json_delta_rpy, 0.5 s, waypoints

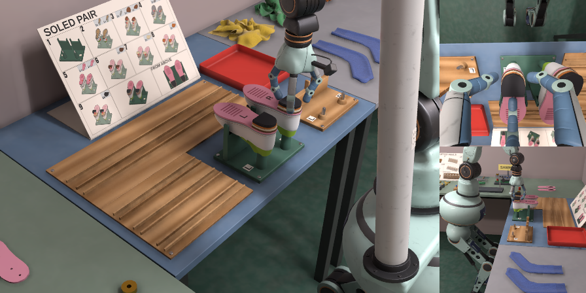R 293 -82 148, 0 0 -100, 51 86 0, 56, tips 0 -36 147, 31 18 147, -31 18 147. Base. Camera -301 861 849, 52 -60 -61, -75 -66 1

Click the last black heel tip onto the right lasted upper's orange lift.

{"arm": {"position": {"x": -11.2, "y": -0.7, "z": 76.7}, "grip": 0.44, "thumb": {"thumb_x": 0.0, "thumb_y": -3.0, "thumb_z": 0.0}, "index": {"index_x": 3.0, "index_y": 2.0, "index_z": 0.0}, "middle": {"middle_x": -3.0, "middle_y": 2.0, "middle_z": 0.0}}}
